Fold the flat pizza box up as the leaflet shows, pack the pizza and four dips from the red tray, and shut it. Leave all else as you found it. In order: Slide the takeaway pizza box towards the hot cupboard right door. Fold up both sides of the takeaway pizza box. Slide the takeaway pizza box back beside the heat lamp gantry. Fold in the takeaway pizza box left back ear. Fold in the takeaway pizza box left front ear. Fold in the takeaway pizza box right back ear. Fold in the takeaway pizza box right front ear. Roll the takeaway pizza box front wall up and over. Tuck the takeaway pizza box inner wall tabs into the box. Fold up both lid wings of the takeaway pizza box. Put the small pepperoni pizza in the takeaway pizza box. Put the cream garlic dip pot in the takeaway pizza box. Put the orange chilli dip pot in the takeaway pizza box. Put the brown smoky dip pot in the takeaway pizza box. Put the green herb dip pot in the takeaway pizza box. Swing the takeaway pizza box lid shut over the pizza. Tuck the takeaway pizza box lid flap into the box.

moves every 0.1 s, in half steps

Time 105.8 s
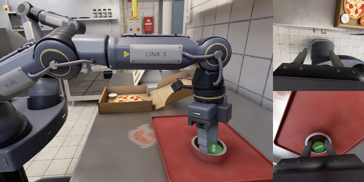C519 R547566329509599492573499568041e463505337 L438543459515598487502486401071e358463490

R495480503
R495470503
R496468502
R497468500
R497476500
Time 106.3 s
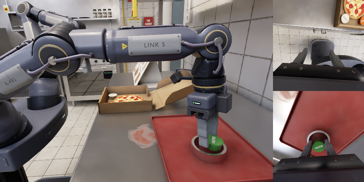C519 R546560329509599492573499568041e463503338 L438543459515598487502486401071e358463490

hold
hold
hold
R484490524499496499500
R469480547497492497500
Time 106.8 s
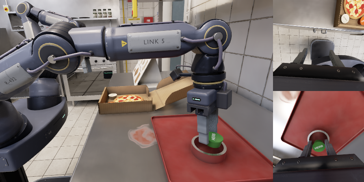C519 R545558331509599491572500569041e462500338 L438543459514598487502486401071e358463490

R454468566497488497500
R448468577497486497500
R445472582499482499500
R442478585500478500500
R442486585500474500500e460450521
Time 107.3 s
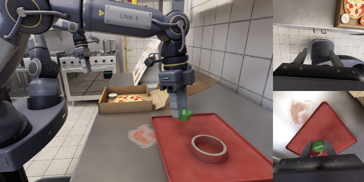C519 R532551351512599491561500579041e449480341 L438543459514598487502486401071e358463490

R440492588501472501500
R440496588500472503500
R441496587500472503500
R441496587503472503500
R440494588503470503500
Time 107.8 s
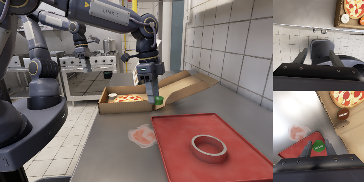C519 R516550375513599495539500592041e440470346 L438543460515598487502486401071e358463490

R443494588501470501500
R447496589500468503500
R467498591500460503500
R487500598501452501500
R497500602500450500500
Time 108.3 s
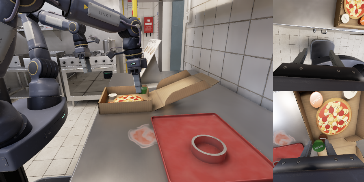C519 R506549399512599499504500600041e440470353 L438543460515598487502486401071e358463490

R499500603501448499500
R501508598501452499500
R505518590500460500500
R508532575500472500500
R509542556501482499500
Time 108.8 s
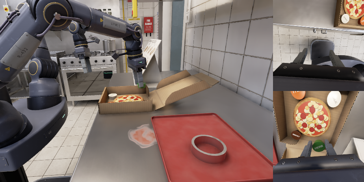C519 R507554425511599504465500594041e448479367 L438543460515598487502486401071e358463490

R507546528
R500546508
R499540499
R498532496500500500510
R498518496500500500508
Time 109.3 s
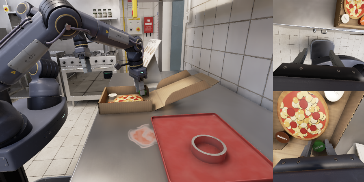C519 R508565429511599504462500592041e451484370 L438543460515598486502486401071e358463490

hold
hold
hold
hold
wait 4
R496474496
